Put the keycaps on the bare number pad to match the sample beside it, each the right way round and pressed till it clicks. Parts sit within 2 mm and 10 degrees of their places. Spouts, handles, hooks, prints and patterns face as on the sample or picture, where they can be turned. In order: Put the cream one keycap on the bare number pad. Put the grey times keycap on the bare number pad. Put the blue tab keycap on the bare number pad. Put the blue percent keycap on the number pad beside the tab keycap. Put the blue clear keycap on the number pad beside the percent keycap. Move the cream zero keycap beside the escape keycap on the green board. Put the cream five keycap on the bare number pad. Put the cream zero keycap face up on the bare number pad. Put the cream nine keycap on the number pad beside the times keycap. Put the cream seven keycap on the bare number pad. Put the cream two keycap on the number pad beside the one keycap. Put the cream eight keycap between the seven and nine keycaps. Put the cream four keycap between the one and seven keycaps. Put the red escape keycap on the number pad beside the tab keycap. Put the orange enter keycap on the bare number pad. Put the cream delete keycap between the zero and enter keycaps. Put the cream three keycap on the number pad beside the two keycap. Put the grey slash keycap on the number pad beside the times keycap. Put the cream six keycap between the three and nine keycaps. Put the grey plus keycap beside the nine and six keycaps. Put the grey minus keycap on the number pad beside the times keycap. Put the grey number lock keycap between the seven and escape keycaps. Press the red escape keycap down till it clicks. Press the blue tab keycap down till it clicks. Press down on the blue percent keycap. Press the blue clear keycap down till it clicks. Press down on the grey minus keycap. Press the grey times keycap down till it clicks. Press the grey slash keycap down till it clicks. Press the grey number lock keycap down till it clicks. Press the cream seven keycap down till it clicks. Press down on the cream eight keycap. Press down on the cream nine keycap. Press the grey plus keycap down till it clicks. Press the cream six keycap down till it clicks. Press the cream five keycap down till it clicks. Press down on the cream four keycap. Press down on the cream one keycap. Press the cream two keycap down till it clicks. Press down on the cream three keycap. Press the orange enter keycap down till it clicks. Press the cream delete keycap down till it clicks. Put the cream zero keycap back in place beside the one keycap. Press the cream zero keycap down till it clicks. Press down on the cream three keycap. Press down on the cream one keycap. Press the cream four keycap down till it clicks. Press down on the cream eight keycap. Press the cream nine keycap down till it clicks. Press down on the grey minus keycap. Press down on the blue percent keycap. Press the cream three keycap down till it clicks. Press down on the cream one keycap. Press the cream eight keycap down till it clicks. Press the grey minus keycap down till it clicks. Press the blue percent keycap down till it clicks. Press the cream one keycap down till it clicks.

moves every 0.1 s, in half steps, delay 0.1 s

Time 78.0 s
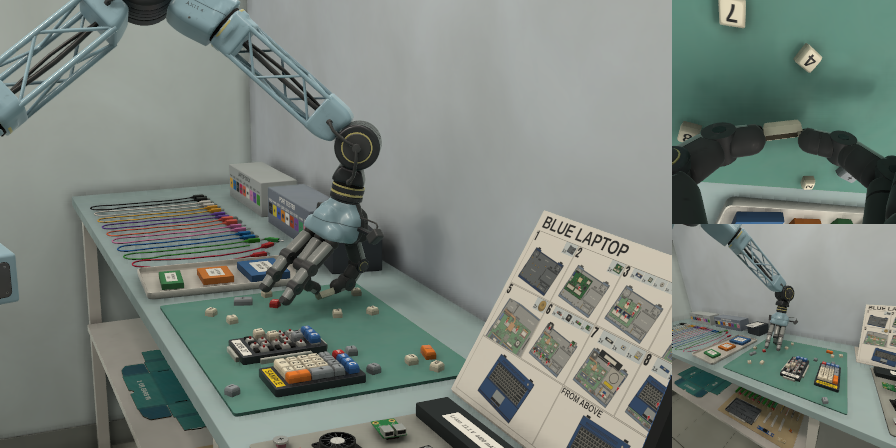C514 R498632662484598492421482441027t500472658i530611668m500522660r470611667e415496673

R552506498450526465500
R552510498448524468500
R546514501450522471500
R538514502459518476500
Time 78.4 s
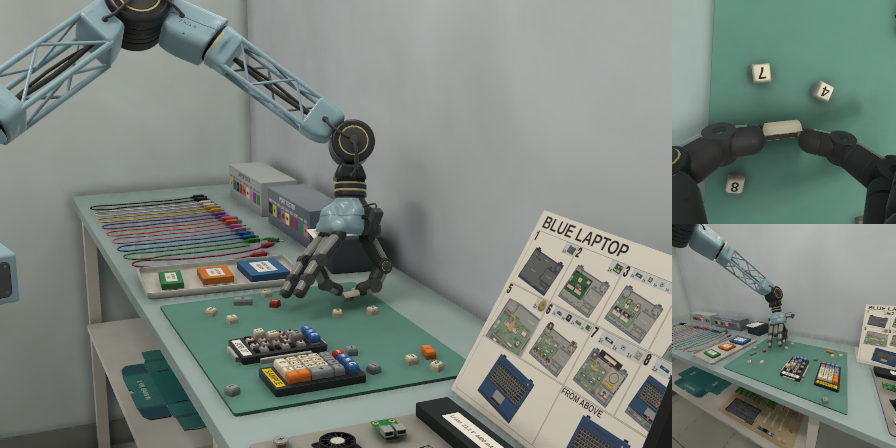C514 R510634661502590457408485465027t500472658i530611668m500522660r470610668e408512696

R526512499472512485500
R514512498483506494500e492556539
R504510500e493538527
R500510500e492526519
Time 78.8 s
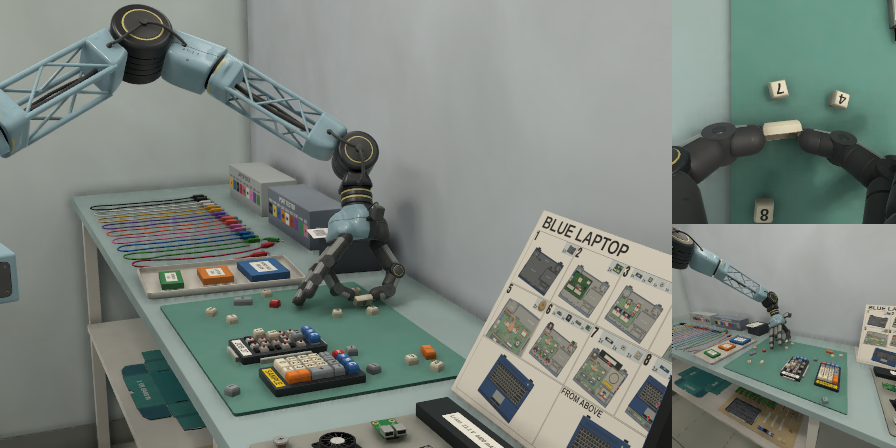C514 R512636661504586448406486470027t500472658i530611668m500522660r470610668e407525705

Re492520515
R500504498
hold
hold
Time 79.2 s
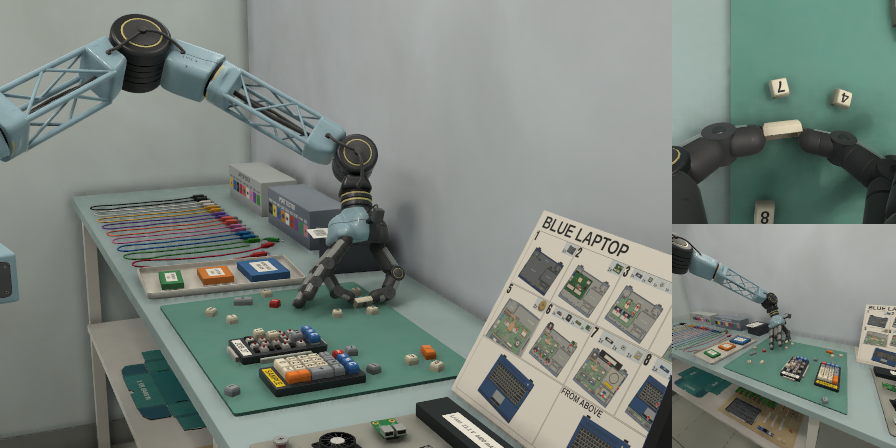C514 R512636661504585448406486470027t500472658i530611668m500522660r470610668e406527707

Rm500497499
Rt500501500m500499500e495510509
Rt500499500m500501500
Re495512509
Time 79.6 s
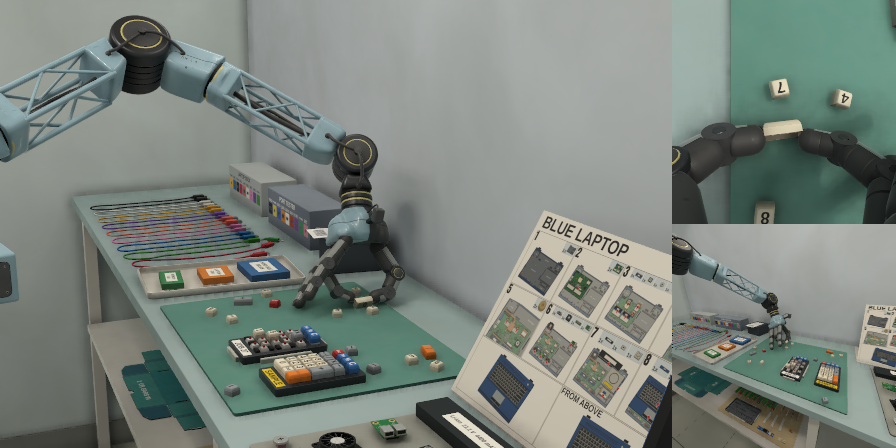C514 R512637661504585448406486470027t500472658i530611668m500523660r470610668e405528708

Rt500498500m500501500
Rt500498500m500501500
Rt500496500m500503500
Rt500492502i500504497m500508500r500504497
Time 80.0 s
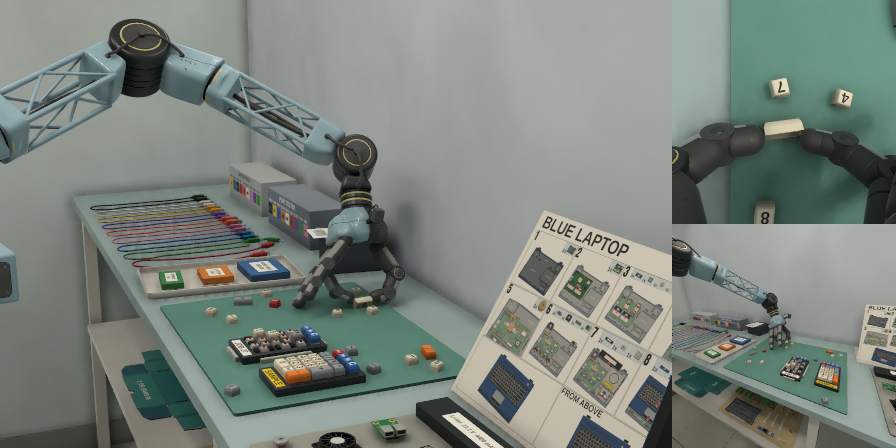C514 R512637661504586448406486470032t500470657i530611668m500525660r470611668e405529709

Rt500491502i500508494r500509493
Rt500491502i500510492r500511492
Ri500509493r500509493
Rt500494501i500506495r500506495
